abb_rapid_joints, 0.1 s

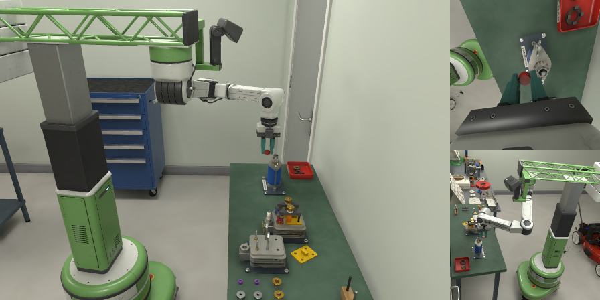R joints -90 75 93 112 -75 -93 60, 664 208 182, 0 0 -100, 99 14 0, 25. Torso joints 556. Base. Camera 694 -1088 807, -15 89 -44, 99 17 0
MoveAbsJ [-89.7,74.7,92.7,111.6,-75.0,-93.2,60.1], vmax, fine, tool0;
g_MoveTo 24.8;
Set_torso [556.1];
Set_base [0.0,0.0,0.0];

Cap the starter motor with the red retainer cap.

MoveAbsJ [-85.2,75.5,90.3,106.2,-76.0,-93.7,61.4], vmax, fine, tool0;
g_MoveTo 0.0;
